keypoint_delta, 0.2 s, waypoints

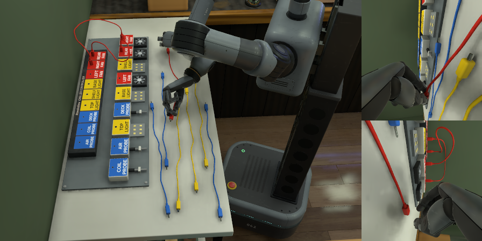R -53 998 1379, -13 60 79, -98 -18 -3, 14, tips 17 32 123, 25 63 124, 6 63 124, -13 40 66. L -29 986 944, -6 61 -79, 98 18 6, 0, tips 14 -38 125, 24 -59 127, 6 -45 122, -14 -43 56. Base. Camera 1040, 0 74 67, 100 0 0

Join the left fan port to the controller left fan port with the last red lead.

R500501495504501500495499500t500496501i500501500m500501500r500500500 L500500500t506470488i498524491m500507496r500500500 B500500500
